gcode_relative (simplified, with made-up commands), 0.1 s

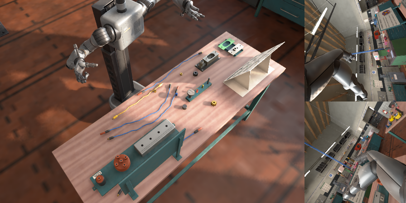R 247 -503 1323, 97 17 17, 17 -99 -1, 96, tips 17 -13 122, 29 106 124, 6 107 125, -13 40 67. L 514 240 1354, 99 -1 -15, -7 87 -48, 96, tips 17 13 122, 29 -106 123, 6 -107 125, -13 -40 67. Base. Camera 1058 -937 2282, -35 42 -83, 79 61 -3

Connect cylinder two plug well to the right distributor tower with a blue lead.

T2 G91 G1 X8.9 Y15.7 Z-25.3 A-12.8 B7.7 C0.7 S96.0
